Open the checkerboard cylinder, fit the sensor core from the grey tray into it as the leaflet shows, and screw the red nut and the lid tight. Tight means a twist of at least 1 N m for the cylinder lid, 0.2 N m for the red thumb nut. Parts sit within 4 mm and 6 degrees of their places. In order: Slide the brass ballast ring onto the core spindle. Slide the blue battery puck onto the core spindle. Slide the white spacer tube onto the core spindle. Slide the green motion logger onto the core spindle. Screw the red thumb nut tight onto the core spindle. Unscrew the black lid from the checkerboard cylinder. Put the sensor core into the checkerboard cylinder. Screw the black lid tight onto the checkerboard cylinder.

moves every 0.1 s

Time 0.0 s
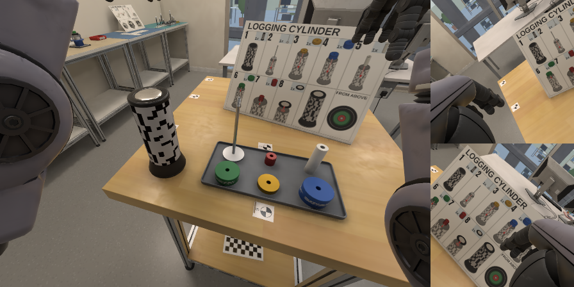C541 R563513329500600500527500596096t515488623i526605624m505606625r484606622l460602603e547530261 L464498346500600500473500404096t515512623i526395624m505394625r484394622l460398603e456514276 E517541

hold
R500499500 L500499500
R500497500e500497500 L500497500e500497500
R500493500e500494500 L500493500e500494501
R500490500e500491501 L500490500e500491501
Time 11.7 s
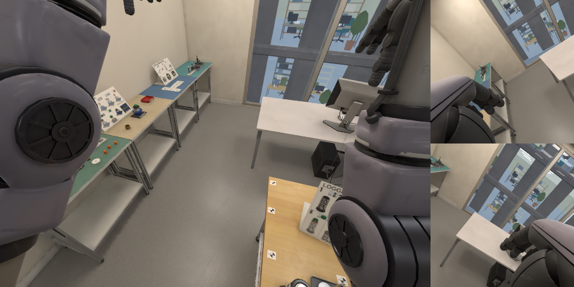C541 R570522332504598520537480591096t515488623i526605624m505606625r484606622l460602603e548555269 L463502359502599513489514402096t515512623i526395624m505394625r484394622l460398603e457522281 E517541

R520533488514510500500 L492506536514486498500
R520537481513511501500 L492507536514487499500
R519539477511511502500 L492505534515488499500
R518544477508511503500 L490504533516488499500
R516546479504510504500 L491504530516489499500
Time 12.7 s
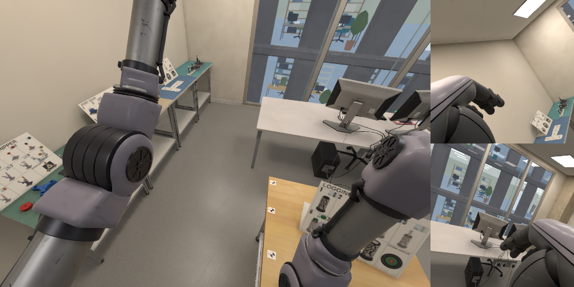C541 R589570311508589546572463559096t515488623i526605624m505606625r484606622l460602603e545612263 L453505396489574567527567431096t515512623i526395624m505394625r484394622l460398603e461547295 E517541

R509544474499509505500 L499502518519496504500
R508546473499509506500 L502502515519497504500
R508545475499509506500 L505502512518499505500
R507546478498508506500 L508504509518501506500
R507548480498508507500 L512505507518502507500
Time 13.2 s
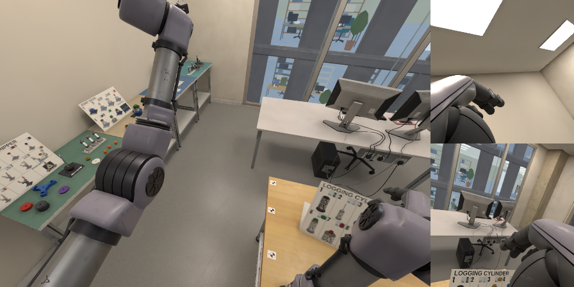C541 R593595298505590543584472547096t515488623i526605624m505606625r484606622l460602603e543632249 L454505404481546587522588458096t515512623i526395624m505394625r484394622l460398603e462564299 E517541

R507548481498509508500 L516507504517504508500
R506548481499509508500 L519510502516506508500
R504548479499508507500 L523513500515507509500
R503547476498508507500 L527516498514509510500
R503545475498509507500 L531519495512510511500
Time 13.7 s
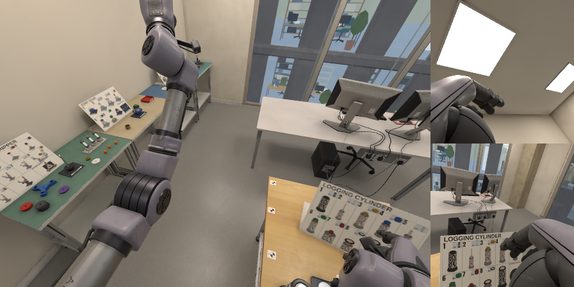C541 R596622286499591541593486533096t515488623i526605624m505606625r484606622l460602603e544650228 L466509405486517598503599484096t515512623i526395624m505394625r484394622l460398603e461582299 E517541

R503545473499509507500 L533523494510511512500
R503545472499509506500 L534527492508512512500
R505545474499510506500 L534530491507513512500
R509546477501512505500 L535534490506514512500e494529493
R512547480502513503500 L535537489504514512500e494529492
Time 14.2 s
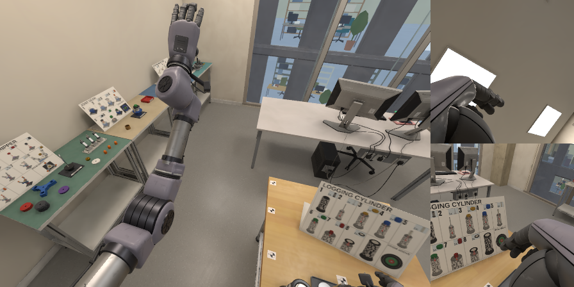C541 R599647272496591541599498514096t515488623i526605624m505606625r484606622l460602603e545660198 L485524401507501600478598500096t515512623i526395624m505394625r484394622l460398603e461600296 E517541

R512546482502512502500 L533538488501513512500
R512547482503512502500 L532539487500513511500
R511548479504511503500 L529543487499512511500
R509547475504510503500 L527543486498512511500
R507545473504509503500 L525542486497512511500
